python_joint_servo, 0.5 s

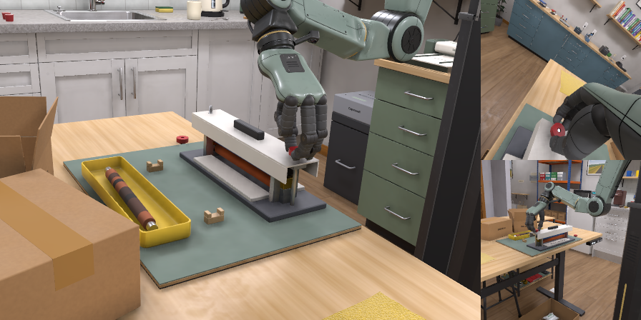R joints -21 11 97 37 -99 -72, 453 280 130, 0 0 -100, -22 98 0, 20, tips 20 36 148, 32 76 150, 8 75 149, -14 52 68. Torso joints 769. Base. Camera 714 1079 421, -19 -91 -36, -98 18 5
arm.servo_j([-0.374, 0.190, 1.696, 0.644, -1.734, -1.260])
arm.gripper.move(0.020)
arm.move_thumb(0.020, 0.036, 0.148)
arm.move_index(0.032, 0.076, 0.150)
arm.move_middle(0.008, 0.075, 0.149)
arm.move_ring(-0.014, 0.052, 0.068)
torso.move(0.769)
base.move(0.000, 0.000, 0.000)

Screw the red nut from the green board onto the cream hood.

arm.servo_j([-0.466, -0.015, 1.943, 0.332, -1.367, -0.523])
arm.gripper.move(0.006)
arm.move_thumb(0.021, 0.047, 0.146)
arm.move_index(0.030, 0.072, 0.148)
arm.move_middle(0.008, 0.071, 0.148)
arm.move_ring(-0.014, 0.050, 0.073)
